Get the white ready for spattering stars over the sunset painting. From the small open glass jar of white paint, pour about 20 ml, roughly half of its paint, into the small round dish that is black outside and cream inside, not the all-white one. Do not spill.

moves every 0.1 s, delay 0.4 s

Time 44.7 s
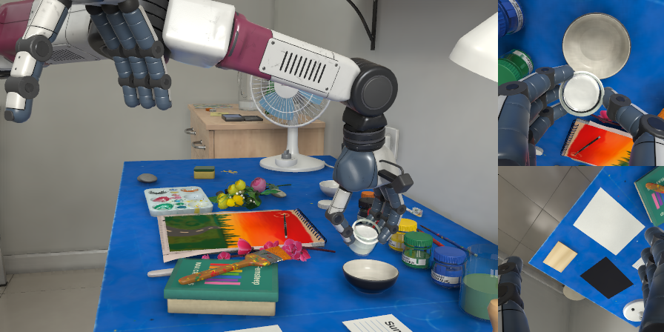C513 R465508374500600500555500584126t500425645i523574647m500574647r477574647e394438340 L548565446510597524408518466037t500528645i523483646m500474646r477480647e468488413

L501502498514500503500
L501503498513500502500
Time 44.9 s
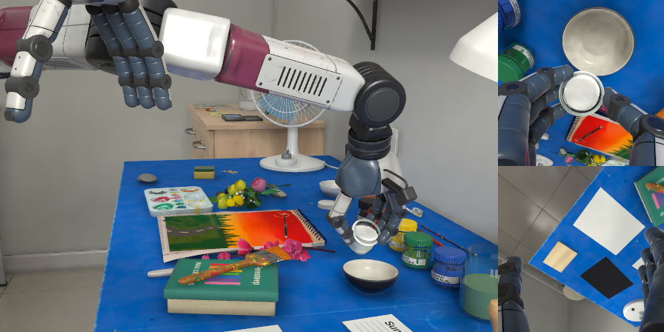C513 R465508374500600500555500584126t500425645i523574647m500574647r477574647e394438340 L548565446508593537407520468037t500528645i523483646m500474646r477481647e467492411

L500503498512500502500
L500502498510500502500
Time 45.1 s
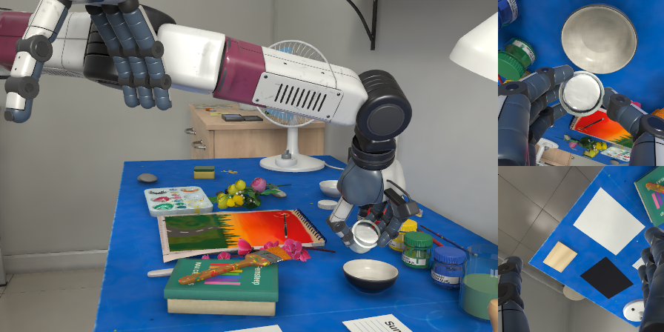C513 R465508374500600500555500584126t500425645i523574647m500574647r477574647e394438340 L548565445507588547407523471037t500528645i523483646m500474646r477481647e466497411

L500502498509500502500
L501502499508500501500
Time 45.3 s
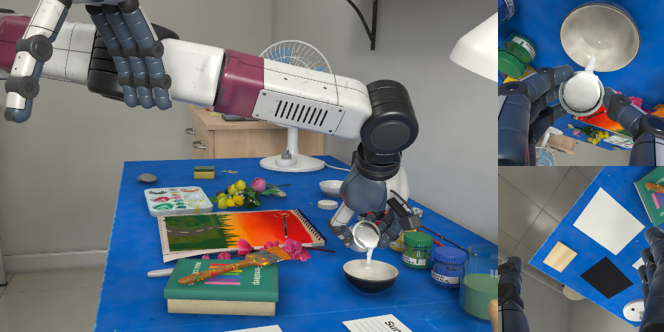C513 R465508374500600500555500584126t500425645i523574647m500574647r477574647e394438340 L548566445505583556407523473037t500528645i523483646m500474646r477481647e467501412

L500502499507500501500
L500501499505500501500
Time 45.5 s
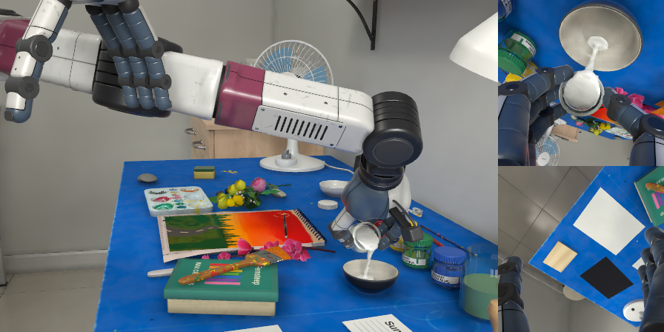C513 R465508374500600500555500584126t500425645i523574647m500574647r477574647e394438340 L548566445504578562406524475037t500528645i523483646m500474646r477481647e468504413

L500501499503500501500
hold
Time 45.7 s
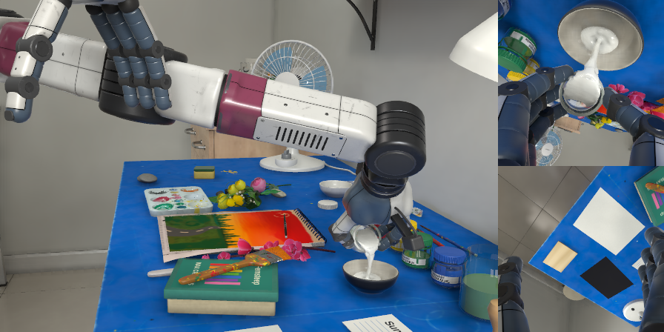C513 R465508374500600500555500584126t500425645i523574647m500574647r477574647e394438340 L548567444503574567406525476037t500528645i523483646m500474646r477481647e469507415

hold
hold
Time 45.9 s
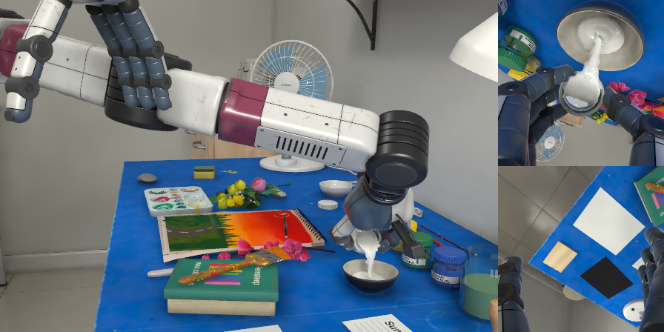C513 R465508374500600500555500584126t500425645i523574647m500574647r477574647e394438340 L548567444502571570406525477037t500528645i523483646m500474646r477481647e470509417

hold
hold
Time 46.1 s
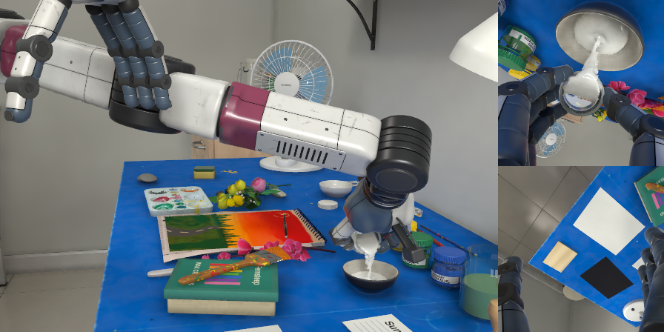C513 R465508374500600500555500584126t500425645i523574647m500574647r477574647e394438340 L548567444502569572406525478037t500528645i523483646m500474646r477481647e471510419

hold
hold
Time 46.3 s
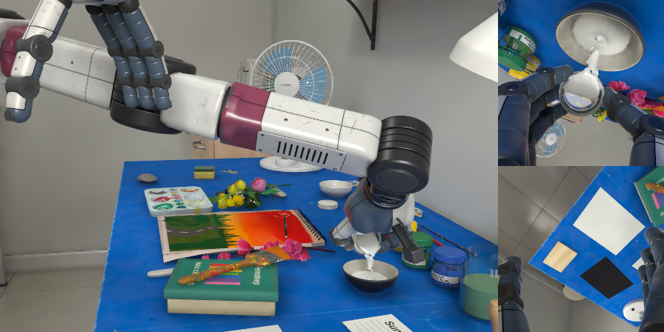C513 R465508374500600500555500584126t500425645i523574647m500574647r477574647e394438340 L548567444502569572406525478037t500528645i523483646m500474646r477481647e471510420

hold
hold
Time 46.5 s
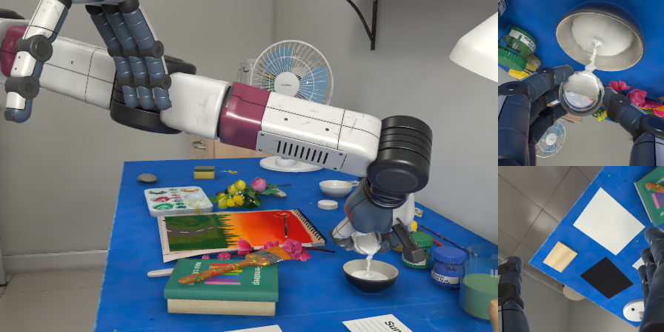C513 R465508374500600500555500584126t500425645i523574647m500574647r477574647e394438340 L548567444502569572406525478037t500528645i523483646m500474646r477481647e471510420

hold
hold
